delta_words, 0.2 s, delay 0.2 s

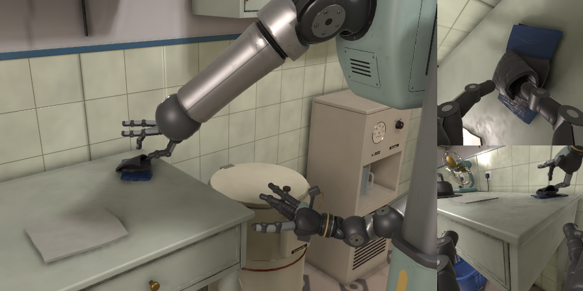R 110 534 974, -97 -12 21, 22 -4 97, 126, tips 0 -76 144, 23 102 130, 0 74 147, -23 103 129. L -218 473 1246, -76 65 6, 64 73 24, 31, tips 0 23 145, 23 -103 129, 0 -26 147, -23 -98 133. Camera 1393, 0 34 94, 100 0 0

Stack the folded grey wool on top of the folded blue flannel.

R right 0t500500500i500502497m500500500r500500500 L up 1 open 9t500500500i500507506m500491501r500505504
